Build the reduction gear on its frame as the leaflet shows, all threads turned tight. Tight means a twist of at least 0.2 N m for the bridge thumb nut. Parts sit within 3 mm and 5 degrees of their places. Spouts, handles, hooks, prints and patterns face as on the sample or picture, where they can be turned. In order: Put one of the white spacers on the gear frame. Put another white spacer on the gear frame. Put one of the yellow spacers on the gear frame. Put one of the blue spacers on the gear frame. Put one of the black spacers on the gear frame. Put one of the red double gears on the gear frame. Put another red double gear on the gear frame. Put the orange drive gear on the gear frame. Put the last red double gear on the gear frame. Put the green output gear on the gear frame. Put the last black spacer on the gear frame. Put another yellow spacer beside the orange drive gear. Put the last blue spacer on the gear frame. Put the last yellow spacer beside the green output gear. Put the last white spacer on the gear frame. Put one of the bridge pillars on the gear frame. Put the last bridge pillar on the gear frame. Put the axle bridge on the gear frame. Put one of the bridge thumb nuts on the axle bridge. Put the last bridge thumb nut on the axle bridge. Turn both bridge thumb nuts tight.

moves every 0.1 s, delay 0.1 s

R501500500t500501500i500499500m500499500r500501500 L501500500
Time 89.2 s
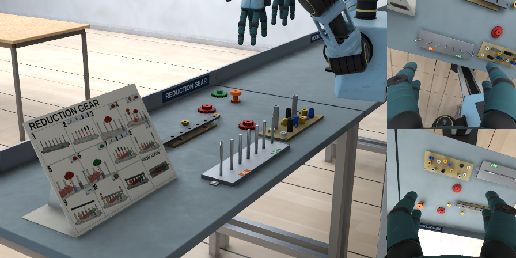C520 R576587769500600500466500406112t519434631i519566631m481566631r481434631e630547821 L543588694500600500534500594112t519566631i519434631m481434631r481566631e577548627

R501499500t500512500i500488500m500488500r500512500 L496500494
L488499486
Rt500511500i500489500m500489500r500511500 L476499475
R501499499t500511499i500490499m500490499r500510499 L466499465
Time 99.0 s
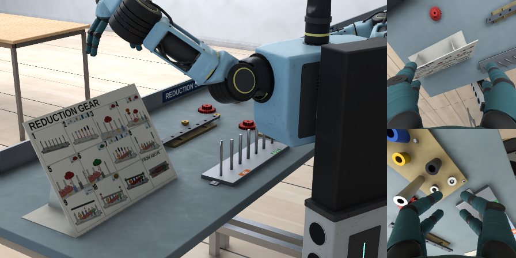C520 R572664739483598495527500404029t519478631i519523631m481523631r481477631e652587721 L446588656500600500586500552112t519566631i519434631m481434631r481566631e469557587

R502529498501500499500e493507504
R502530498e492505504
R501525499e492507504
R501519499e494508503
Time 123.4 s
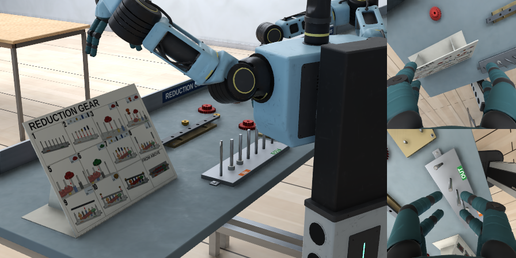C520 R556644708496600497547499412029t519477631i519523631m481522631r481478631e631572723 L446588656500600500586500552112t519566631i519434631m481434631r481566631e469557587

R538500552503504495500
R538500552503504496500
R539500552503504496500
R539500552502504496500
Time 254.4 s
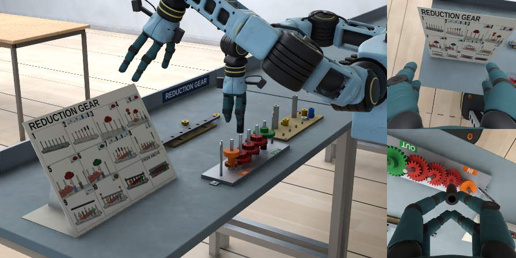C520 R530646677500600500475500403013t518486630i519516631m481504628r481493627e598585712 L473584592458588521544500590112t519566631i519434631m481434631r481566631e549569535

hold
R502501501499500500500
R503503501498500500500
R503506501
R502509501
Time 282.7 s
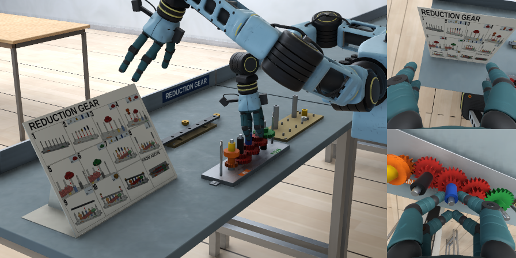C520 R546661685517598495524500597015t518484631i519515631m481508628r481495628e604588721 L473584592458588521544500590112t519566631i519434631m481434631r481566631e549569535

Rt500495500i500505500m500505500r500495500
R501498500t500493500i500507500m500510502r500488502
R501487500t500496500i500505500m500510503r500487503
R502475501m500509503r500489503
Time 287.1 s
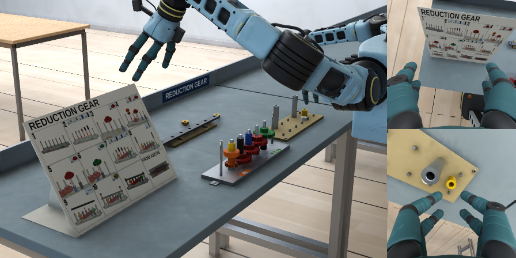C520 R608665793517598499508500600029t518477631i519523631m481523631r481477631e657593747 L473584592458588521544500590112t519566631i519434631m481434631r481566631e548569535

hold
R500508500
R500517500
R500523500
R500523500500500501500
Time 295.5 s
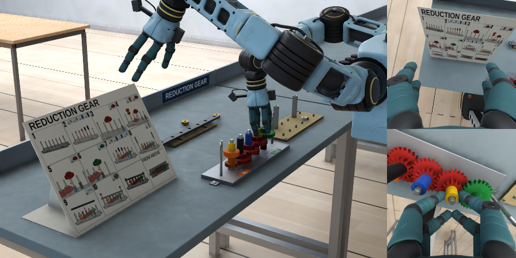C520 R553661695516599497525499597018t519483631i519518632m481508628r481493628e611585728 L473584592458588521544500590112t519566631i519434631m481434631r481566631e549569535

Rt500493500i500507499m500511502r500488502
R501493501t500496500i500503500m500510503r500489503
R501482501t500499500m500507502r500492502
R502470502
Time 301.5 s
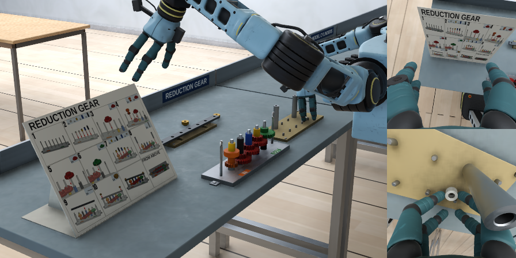C520 R605678779517599495525500597019t519482631i519518631m481513631r481487631e658595747 L473584592458588521544500590112t519566631i519434631m481434631r481566631e549569535

Rt500516494i500476490m500480490r500519490
R501498499i500478490m500485492
R501488499t500512496i500481492m500491496r500509496
R500476499t500507498i500488496m500497499r500503499
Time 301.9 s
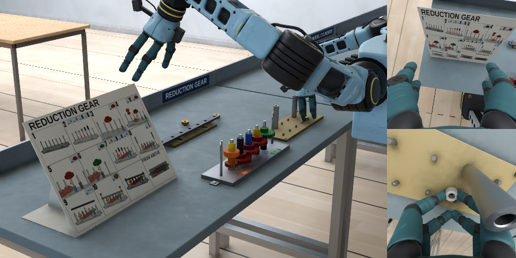C520 R605678779517598495525500597014t519485630i519515630m481505627r481494627e658595747 L473584592458588521544500590112t519566631i519434631m481434631r481566631e549569535

R499467496t500506498i500490497m500499500r500501500
R497465492r500501500
R492465485t500508497i500487495m500496498r500503498
R487467478t500509497i500485494m500494497r500506497
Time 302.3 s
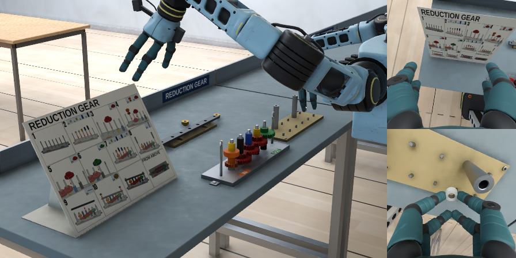C520 R604667777516599496525500597015t519485631i519516631m481507628r481493628e661592747 L473584592458588521544500590112t519566631i519434631m481434631r481566631e549569535

R482472470t500511496i500482493m500492496r500508496e495488499
R479478463t500512495i500480491m500490495r500510495e492488499
R475481456t500513495i500478490m500488494r500512494
R472483451t500514494m500488493
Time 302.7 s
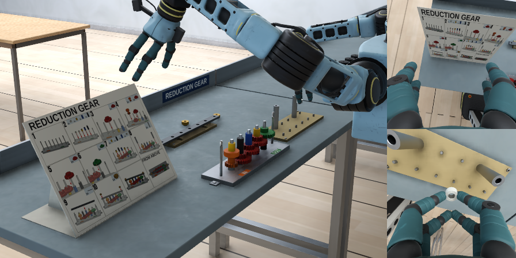C520 R597657767516599496524500597014t519485630i519515631m481506628r481494627e661589747 L473584592458588521544500590112t519566631i519434631m481434631r481566631e549569535

R470483449r500512494
R469482448
R469482447e470488496
R468483447e467487494
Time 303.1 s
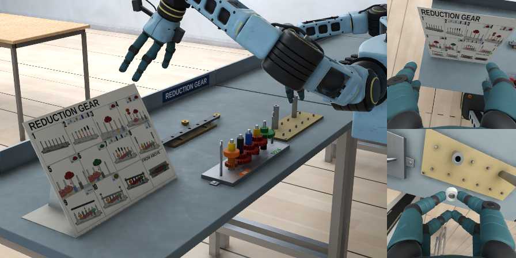C520 R586651749517598496524500597014t519485630i519515631m481505627r481494627e654586746 L473584592458588521544500590112t519566631i519434631m481434631r481566631e549568535

R468483447e465487492
R469483447e464488490
R469482447e463490488
R470483448e461490485
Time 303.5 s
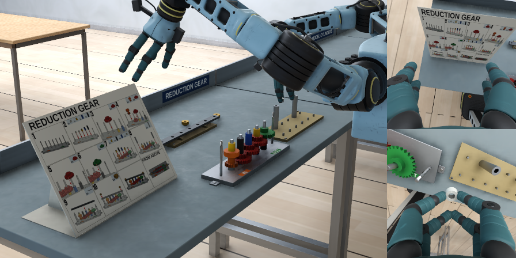C520 R575645730517598496525500597014t519485630i519515631m481505627r481494627e642581744 L473584592458588521544500590112t519566631i519434631m481434631r481566631e549568535

R472487452e463492484
R475492457e467494484
R478505464e469500485
R482518469
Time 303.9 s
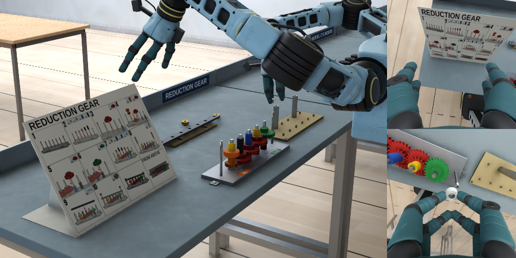C520 R564641713517598496525500597014t519485630i519515631m481505627r481494627e629577738 L473584592458588521544500590112t519566631i519434631m481434631r481566631e549568535

R488527479
R494528489
R499519496
Rt500513495i500477489
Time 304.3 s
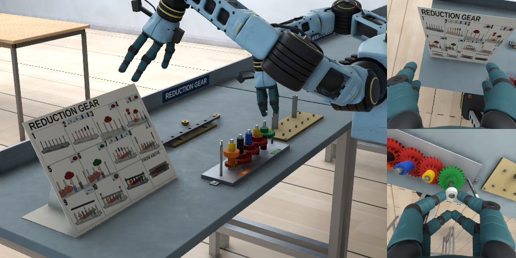C520 R560650706517598495525500597014t519485630i519515631m481505627r481494627e621580735 L473585592458588521544500590112t519566631i519434631m481434631r481566631e549568535

R502502500t500509497i500484493m500494497r500506497
Rt500505499i500489496m500499500r500501500
Rm500499500
Rr500501500
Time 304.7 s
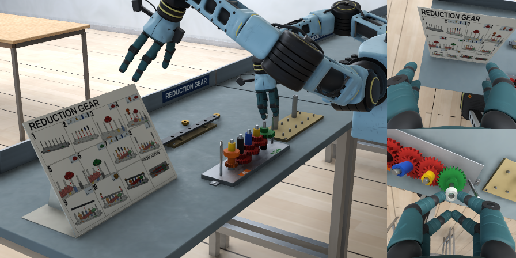C520 R560651705517598495525500597015t519484631i519515631m481506628r481493628e621581735 L473584592458588521544500590112t519566631i519434631m481434631r481566631e549569535

Ri500490496
R502500501
R502500502
hold
hold
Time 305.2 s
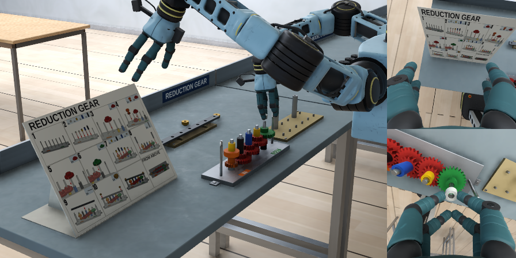C520 R560651706517598495525500597015t519484631i519515631m481507628r481493628e621581735 L473584592458588521544500590112t519566631i519434631m481434631r481566631e549569535

hold
R503502499499500499500
R504504499
R503507499
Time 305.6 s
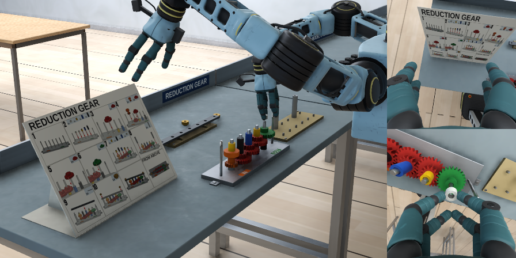C520 R560652706517598495525501597015t519484631i519515631m481507628r481493628e621582735 L473584592458588521544500590112t519566631i519434631m481434631r481566631e549569535

R502508500
R502511500
R502514500
R502514500
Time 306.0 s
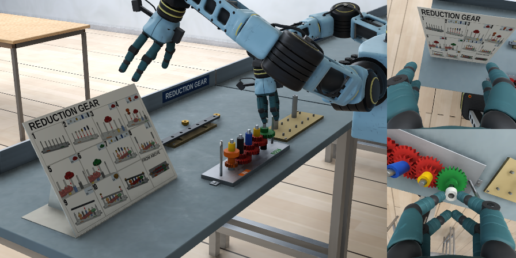C520 R560655705518598494525501597015t519484631i519515631m481507628r481493628e621583735 L473584592458588521544500590112t519566631i519434631m481434631r481566631e549569535

R501512500
R502508500t500507497
hold
hold
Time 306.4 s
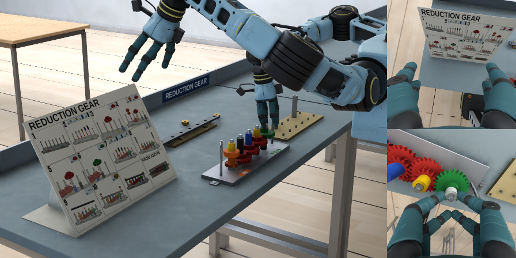C520 R560659705518598494525501597015t519484631i519515631m481507628r481493628e620585735 L473584592458588521544500590112t519566631i519434631m481434631r481566631e549569535

hold
R501499500t500505498i500492497m500499499
Rt500502500i500497500r500501500
Rt500499500i500501500m500501500r500499500
Rt500497500i500503500m500503500r500497500
Rt500495499i500505499m500505500r500494500
R502497501t500493500i500507500m500511502r500489502
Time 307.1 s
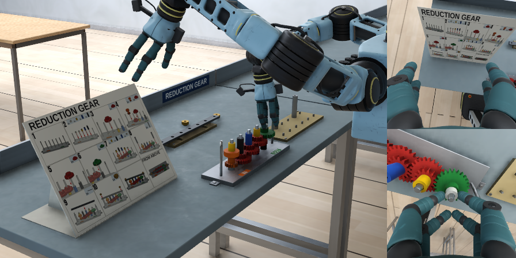C520 R560659705518598494525501597019t519482631i519518631m481509628r481491628e620585735 L473584592458588521544500590112t519566631i519434631m481434631r481566631e549569535

R502487501t500496500i500504500m500511502r500489502
R502476501t500499501m500510502r500491502e503488499
R503467504r500494501e507483500
R506464509500500501500
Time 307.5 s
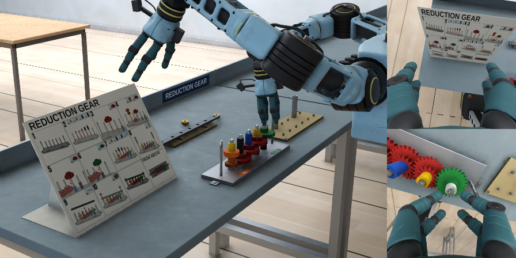C520 R560654706517598495525501597029t519477631i519522631m481520630r481481630e621584735 L473585592458588521544500590112t519566631i519434631m481434631r481566631e549569535

R510469518500500502500
R513478526
R517488535501500502500
R521494542501500502500
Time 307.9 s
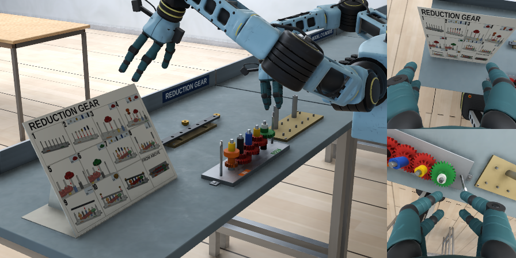C520 R563644712515599494525502597028t519478631i519522631m481522631r481478631e627579737 L473584592458588521544500590112t519566631i519434631m481434631r481566631e549569535

R525498550501501503500
R527500555501500503500e537504513
R529501558501500503500e537504511
R529501559502500503500
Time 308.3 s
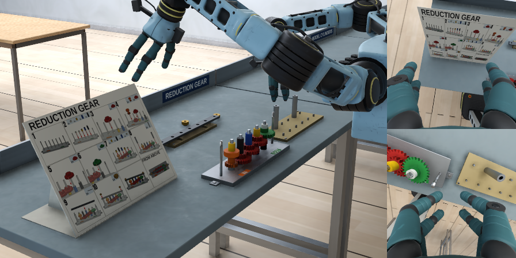C520 R572643730512599495525502597028t519478631i519522631m481522631r481478631e639580743 L473584592458588521544500590112t519566631i519434631m481434631r481566631e549569535

R529501559502500503500
R529502559502500503500
R529502559502500503500
R529502559502500503500
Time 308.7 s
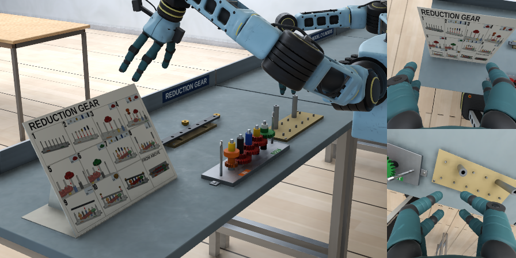C520 R581644751507600497525501597028t519478631i519522631m481522631r481478631e652583746 L473584592458588521544500590112t519566631i519434631m481434631r481566631e549569535

R528501559502500503500e518505501
R527501556502500503500e514502500
R523502549
R520504542502500502500
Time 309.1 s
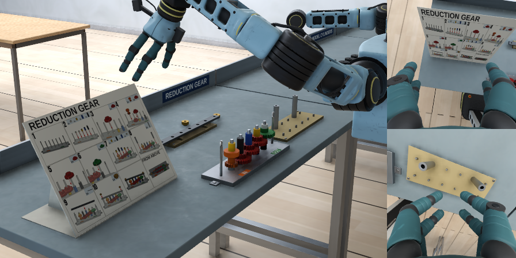C520 R591644772504600498525501597028t519478631i519522631m481522631r481478631e660585746 L473584592458588521544500590112t519566631i519434631m481434631r481566631e549569535

R516508535502500502500
R514513530501500502500
R511519522501500502500
R508522514
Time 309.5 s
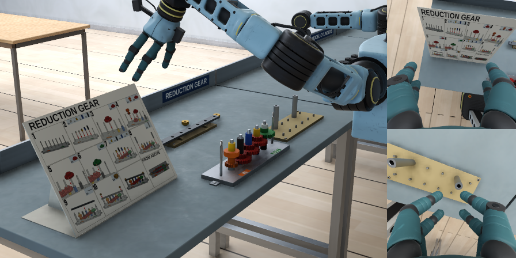C520 R596648785501600498525501597028t519478631i519522631m481522631r481478631e662587747 L473584592458588521544500590112t519566631i519434631m481434631r481566631e549569535

R505516507
R503508502501500501500
hold
hold
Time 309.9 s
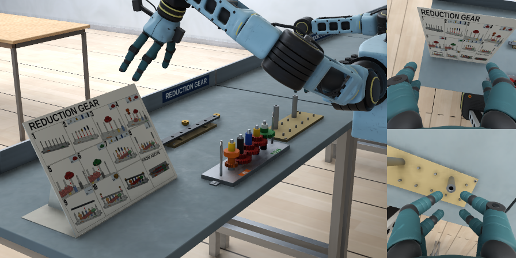C520 R598653788500600499525501597028t519478631i519522631m481522631r481478631e662589747 L473584592458588521544500590112t519566631i519434631m481434631r481566631e549568535

hold
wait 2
R499499498
hold
hold
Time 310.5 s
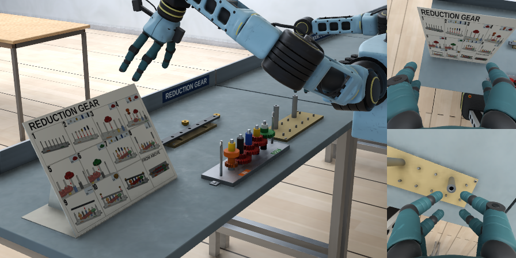C520 R598653787500600500525501597028t519478631i519522631m481522631r481478631e662589747 L473584592458588521544500590112t519566631i519434631m481434631r481566631e549568535

hold
hold
R501508500
R501517500501500500500
R501523501
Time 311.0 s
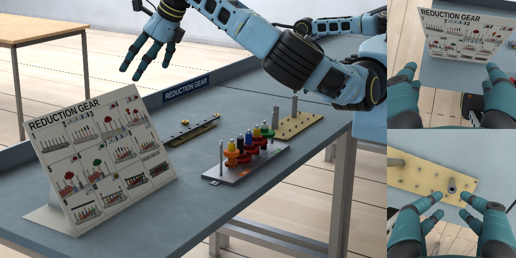C520 R597655787500600500525500597028t519478631i519522631m481522631r481478631e662589747 L473584592458588521544500590112t519566631i519434631m481434631r481566631e549568535

R500522501
R501518500
R501514499
R501508499
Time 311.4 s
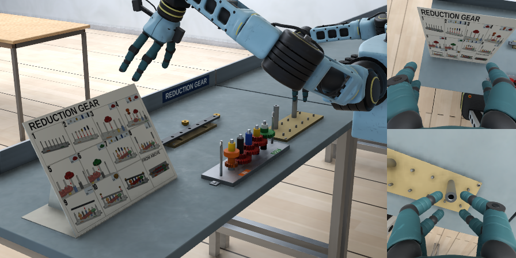C520 R597662788500600500525500597028t519478631i519522631m481522631r481478631e661592747 L473584592458588521544500590112t519566631i519434631m481434631r481566631e549568535

hold
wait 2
R501500499t500506500i500495501m500495501r500505501
R501501499t500503500i500499500m500499500r500501500
Rt500507498i500491498m500491498r500509498
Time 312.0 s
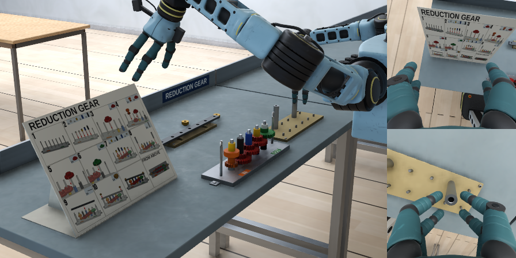C520 R597664788500600500525500597026t519479631i519522631m481521631r481479631e661592747 L473584592458588521544500590112t519566631i519434631m481434631r481566631e549568535

Rt500506500i500495500m500495500r500505500
Rt500505500
Rt500498501i500502501m500497501r500503501
Rt500501500i500498500m500499500r500501500
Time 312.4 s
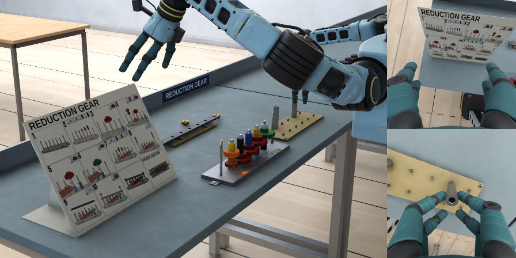C520 R597664788500600500525500597015t519485631i519517631m481515631r481485631e661593747 L473584592458588521544500590112t519566631i519434631m481434631r481566631e549568535

Rt500507497i500489496m500491496r500509496
Rt500514494i500480492m500483492r500517492
R501498499t500516493i500477489m500480490r500520490
R501488499m500486493r500514493
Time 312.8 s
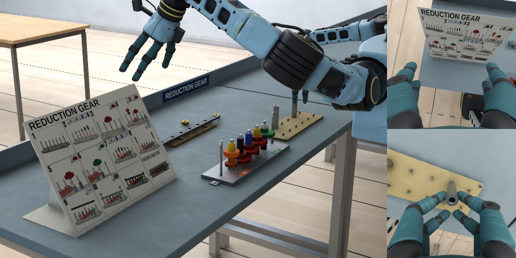C520 R597664788500600500525500597013t519487630i519515631m481507628r481493628e661593747 L473584592458588521544500590112t519566631i519434631m481434631r481566631e549568535

R500478496e500491500
R496471487
R492471477i500477489
R488475469
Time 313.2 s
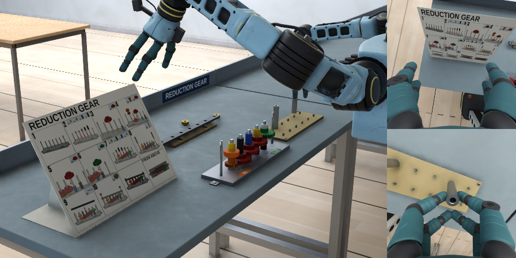C520 R597658786500600500525500597012t519487630i519515631m481506627r481494627e662590747 L473584592458588521544500590112t519566631i519434631m481434631r481566631e549569535

R486480464
R483482456
R480482449
R478481443e491489499
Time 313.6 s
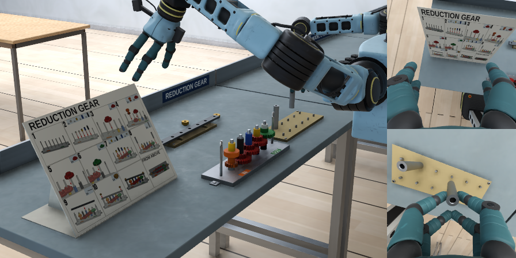C520 R592651774500600501525499597012t519487630i519515631m481505627r481494627e663588747 L473584592458588521544500590112t519566631i519434631m481434631r481566631e549568535

R477481441e486487499
R477481440e482485498
R476480440
R477481440
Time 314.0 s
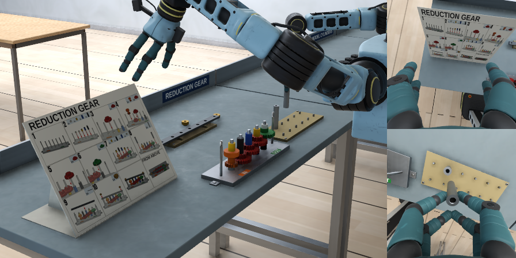C520 R583644754500600501525499597012t519487630i519515631m481505627r481494627e660584746 L473584592458588521544500590112t519566631i519434631m481434631r481566631e549568535

R477480440499499500500
R477481440
R478482443
R481485451e470485491
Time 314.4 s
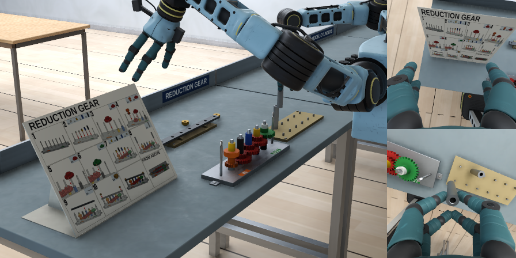C520 R575637733500600501524499597012t519487630i519515631m481505627r481494627e651579745 L473584592458588521544500590112t519566631i519434631m481434631r481566631e549569535

R486488462
R492493477
Rt500513495
hold
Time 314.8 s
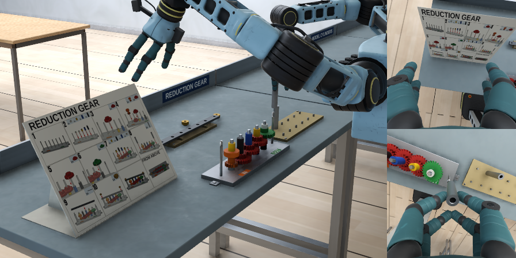C520 R569633718500600501524499597012t519487630i519515631m481505627r481494627e642575742 L473585592458588521544500590112t519566631i519434631m481434631r481566631e549569535

hold
hold
hold
hold
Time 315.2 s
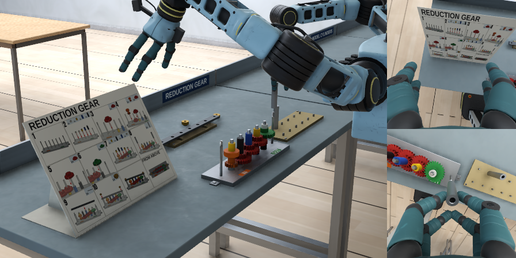C520 R569633717500600500524500597012t519487630i519515631m481505627r481494627e642574742 L473584592458588521544500590112t519566631i519434631m481434631r481566631e549569535

hold
R502499501
hold
hold
hold
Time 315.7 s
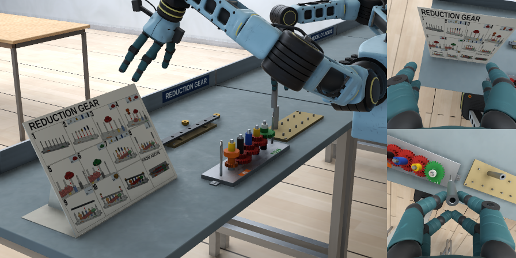C520 R569632718500600500524500597012t519487630i519515631m481505627r481494627e642575742 L473584592458588521544500590112t519566631i519434631m481434631r481566631e549569535

R501502499
R501505499501500500500
R500507498502500500500
R500507498
R501508499
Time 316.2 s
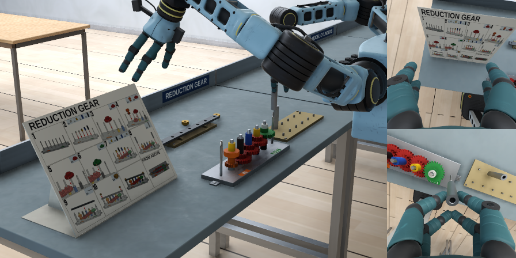C520 R569634717500600502524498597012t519487630i519515631m481505627r481494627e641575742 L473584592458588521544500590112t519566631i519434631m481434631r481566631e549569535

R501509500
R502513500
R501517500
R501525500
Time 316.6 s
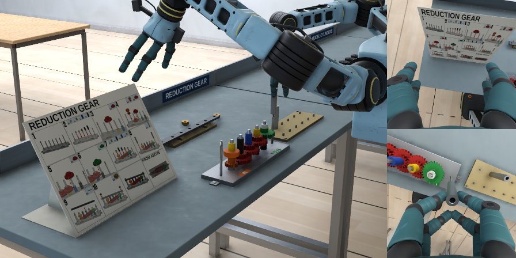C520 R569638717500600502524498597012t519487630i519515631m481505627r481494627e640576742 L473584592458588521544500590112t519566631i519434631m481434631r481566631e549569535

R501533500
R502538500500500501500
R502539500e494512501
R502538500
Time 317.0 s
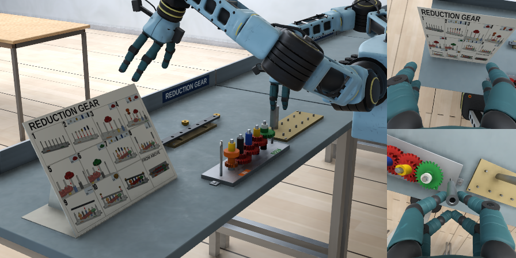C520 R568650717500600502524498597012t519487630i519515631m481505627r481494627e639580743 L473584592458588521544500590112t519566631i519434631m481434631r481566631e549569535

R502535500
R501527500
R501518500
hold
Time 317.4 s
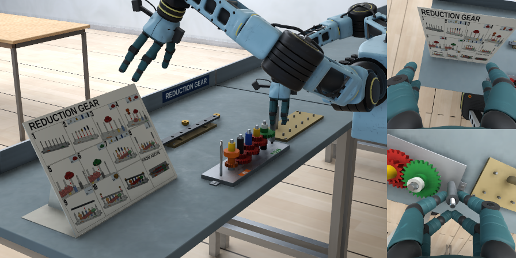C520 R568662717500600502524498597012t519487630i519515631m481505627r481494627e637584743 L473584592458588521544500590112t519566631i519434631m481434631r481566631e549569535

R502503500
hold
hold
Rt500507498i500488495m500494497r500506497
R501499500t500501500i500501500m500499500r500499500
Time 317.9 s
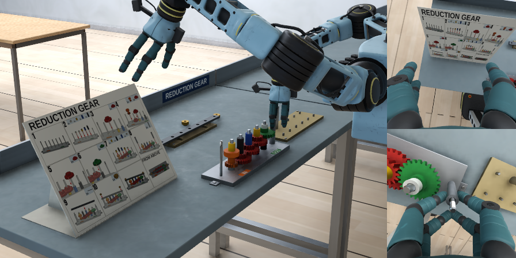C520 R569663717500600502524498597012t519487631i519515631m481506627r481494628e637585743 L473584592458588521544500590112t519566631i519434631m481434631r481566631e549569535

Rt500498500i500502500m500502500r500498500
Rt500496500i500504500m500504500r500496500
Rt500493500i500506500m500509501r500492501
R501497500t500493500m500511502r500490502
R501488500t500496500i500502500m500510503r500490503
